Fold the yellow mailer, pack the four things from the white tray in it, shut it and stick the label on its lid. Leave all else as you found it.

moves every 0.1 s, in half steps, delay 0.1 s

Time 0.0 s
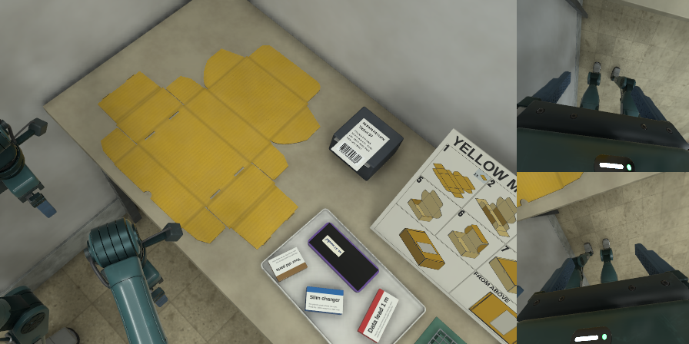C565 R455734305500600500569500427110e479693234 L397737347500600500570499428110e358623373

hold
B501499501
B502496502
B505492505
B507488507
B510484510
B512480512
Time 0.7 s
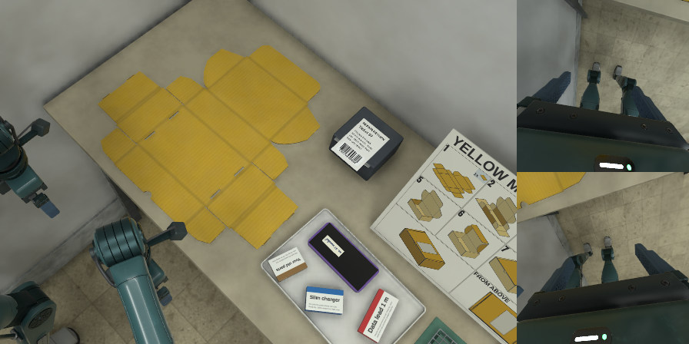C565 R459734305500600500570500428110e485693235 L400737346501600499571499429110e361623371

B515476514
B516473516
B518471518
B520468520
B522466521
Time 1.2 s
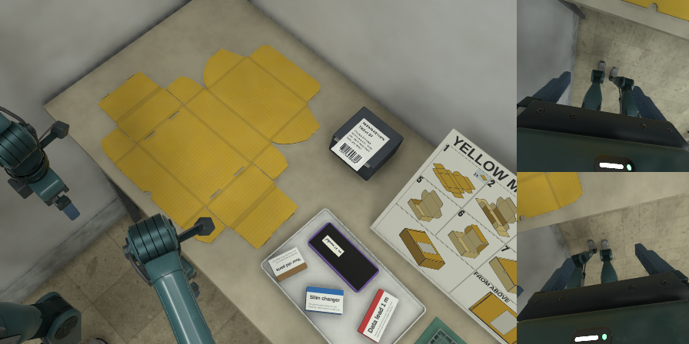C565 R470734307500600500573500432110e499693238 L409737345501600500574499433110e369623368

B523464523
B523462523
B524461524
B524461524
B525461525
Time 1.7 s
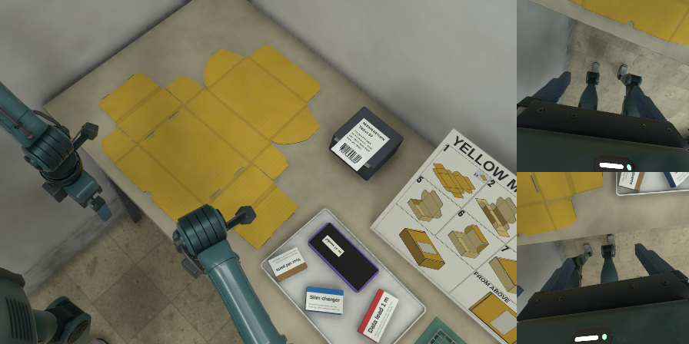C565 R490734311500600500579500439110e527693247 L426737344501600500580499440110e386623363

B525460524
B525461524
B524462523
B522464523
B521465522
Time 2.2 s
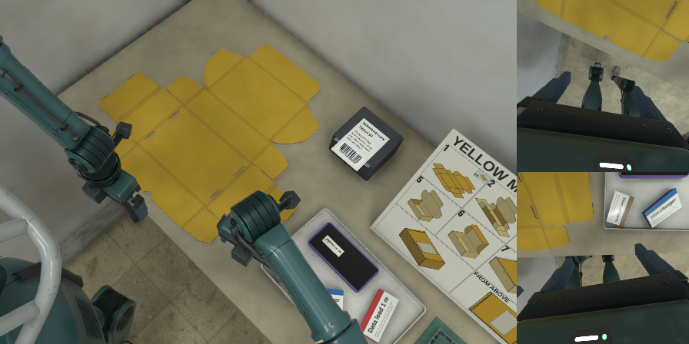C565 R508734317500600500584500445110e547693254 L441737344501600500584499446110e398623360

B520467520
B519470518
B517473516
B515476515
B512480513
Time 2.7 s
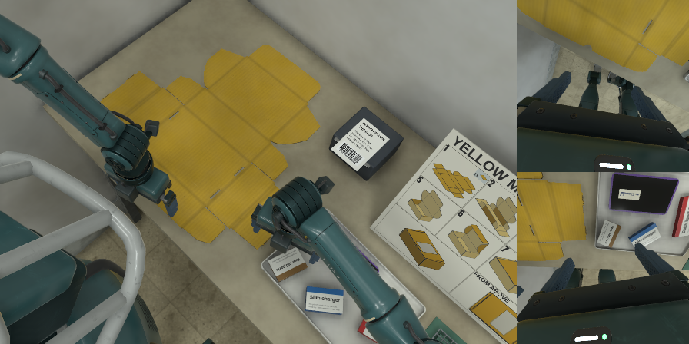C565 R524734323500600500587500452110e569693264 L456737346501600500588499453110e412623358

B510484510
B508487508
B505491506
B503495503
hold
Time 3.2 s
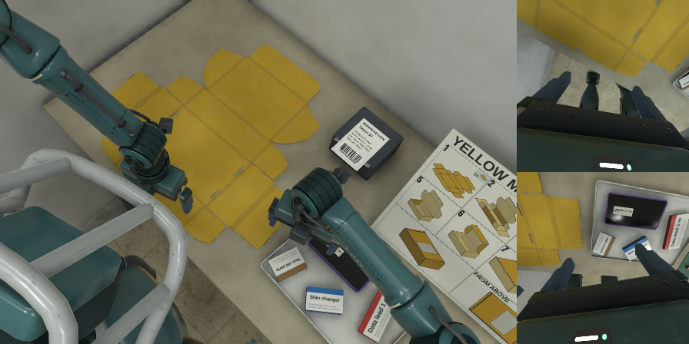C565 R530734326500600500589500454110e576693268 L461737346500600500590499456110e416623358

hold
hold
hold
hold
R500510500e500510500 L500510500e500510500
R500526500e500526500 L500526500e500526500
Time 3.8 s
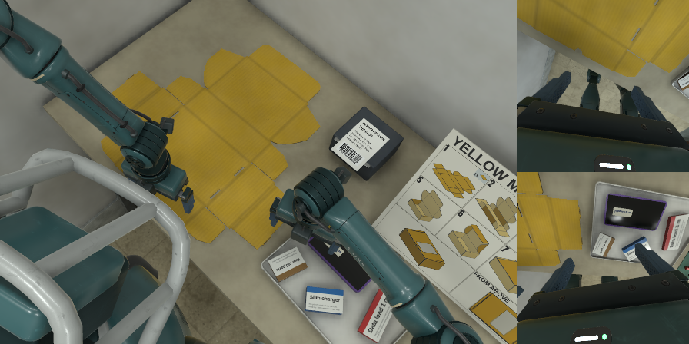C565 R530734326500600500589500454110e576693268 L461738346501600500590499456110e416624358

R500542500e500540500 L500542500e502542501
R500552500e500546497 L500552500e506548502
R500552500e500546497 L500552500e506548502
R500548500e500544500 L500546500e504544501
R500542500e500542500 L500542500e500542500
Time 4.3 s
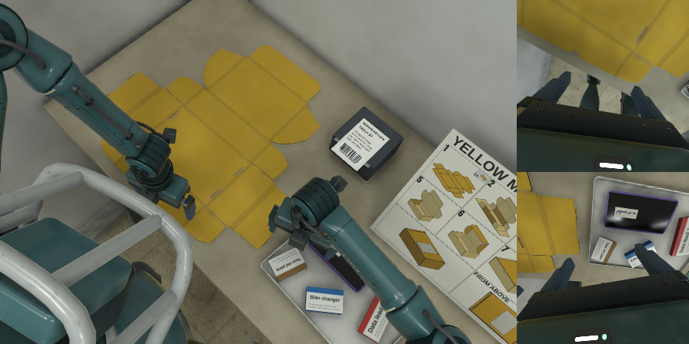C565 R530746326500600500589500454110e576705268 L461749346501600500590499456110e417635358

R500536500e500540500 L500536500e497538498
R500522500e500532503 L500522500e490530497
Le492514497
hold
hold
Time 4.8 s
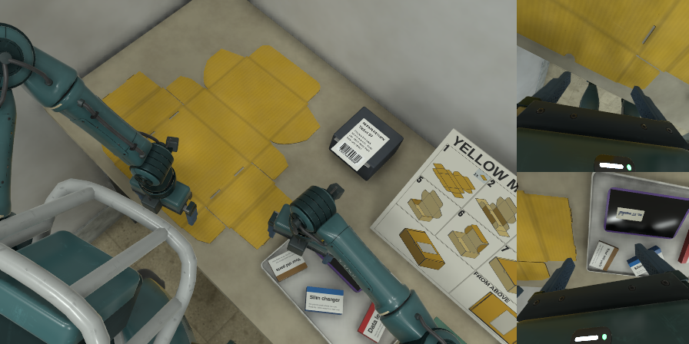C565 R530752326500600500589500454110e576711268 L461755346501600500590499456110e416641358

hold
hold
R488500514500502500500 L491500506500514500460e476512513
R474498530500504500500 L481496513500530500460e448524525
R457494553500508500500e477488567 L467494523500546500460e415542533
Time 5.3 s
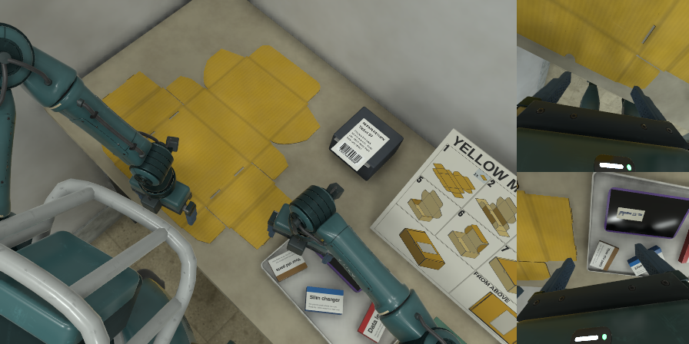C565 R529752328500600500589500454110e575712272 L460755347500600500587500450100e411643360

R447494565500510500500e468482580 L459492530500560500460e395554534
R442494572500510500500 L455492532500566500460e388564526
R439494572500510500500e452486581 L454490534500568500460e392566517
R439494572500512500500e450474577 L455490532500568500460e398568506
R441492573500512500500 L454490534502568501460e404568498
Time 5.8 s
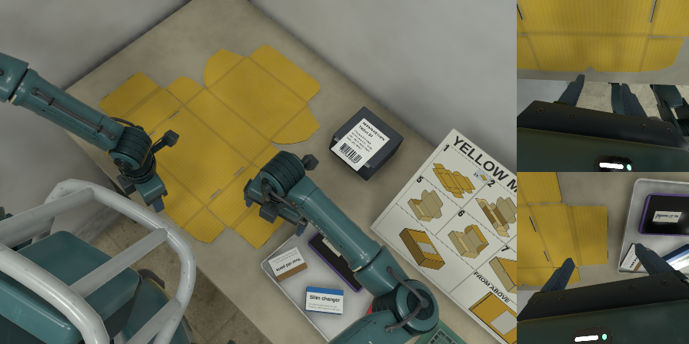C565 R516751343500600500585500447110e566709289 L450753354501600499553499415060e389656365

R441494573500510500500 L452492532502568501460e412568489
R441494573502510501500 L454492534502568501460e424560483
R439494572503510500500 L454492534500568500467e436538477
R439496572503510500500 L455496532500568500500e447524475
R440506570502510501500 L456504530500568500500e451530475
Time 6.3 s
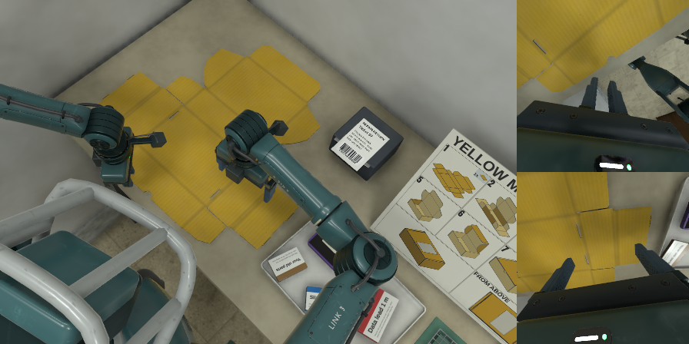C565 R499749364500600500578500438110e545704309 L437750363501600500489500401010e364672361

R445524567502510501500 L458516529500568503500e458534480
R457550553500508500500 L463530525500568503500e473528486
R472570536500506500500 L472544522502566501500
R487570518 L484560513500544500500e491530499
R495558507 L491568506500520500500e499534504
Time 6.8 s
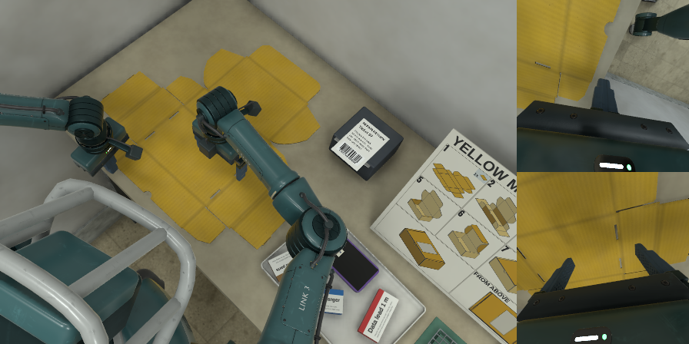C565 R488758377500600499574499433110e531705316 L428756370500600500439500421000e358678357

R499546502 L496558502e509522509
R500542500 L500540500e507512507
R500526500 L500520500
R501524498
hold
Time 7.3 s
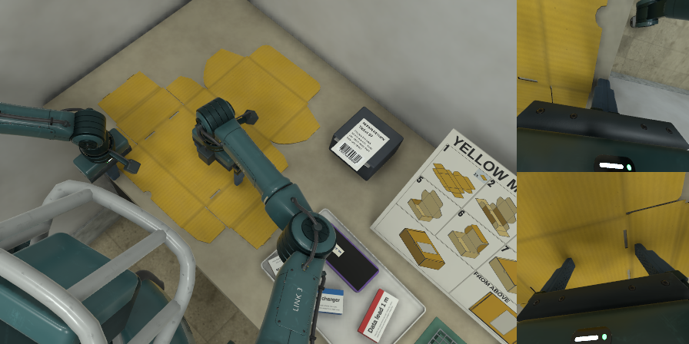C565 R487767378500600500574500432110e528709315 L427767371500600501432501426000e359683359

hold
R501534498 L504510505
R501542498 L506506512
R501544498 L513506519
L517508524
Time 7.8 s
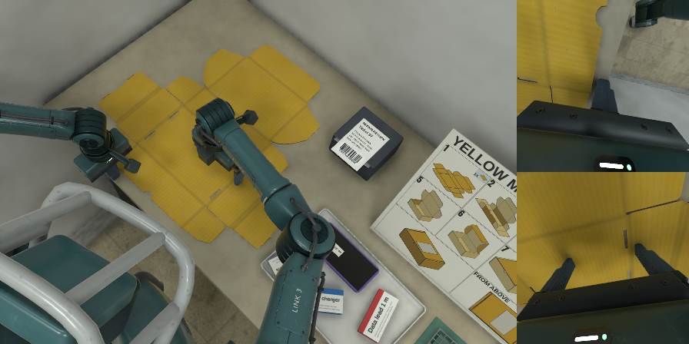C565 R487767378501600501574500432110e528709315 L427767371499600500432499426000e360683359

L515508520
L510504514
L508494513503500495500
L510480514507500493500
L515464520515500486500
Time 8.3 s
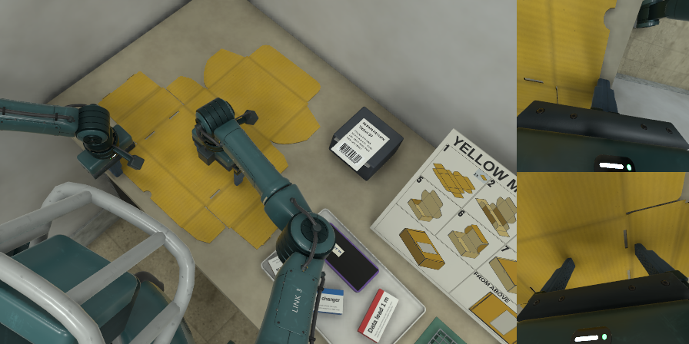C565 R487767378500600501573500432110e528709315 L428767373500600500432500426000e361683360

L521454525520500482500
R501546496 L530452531517500483500
L538452539512500486500
L547460551501500496500
L554470558492500504500e563472540
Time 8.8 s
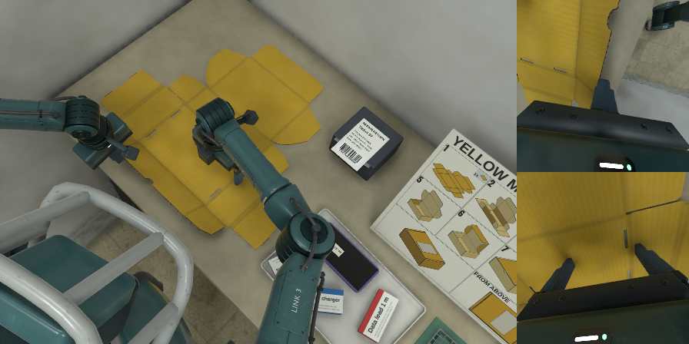C565 R488767378501600501573500431110e528709315 L432755377509599511433514427000e356681357

L558490563485500511500
L555506564482500514500
L549520555487500511500
L545532551
L536544543
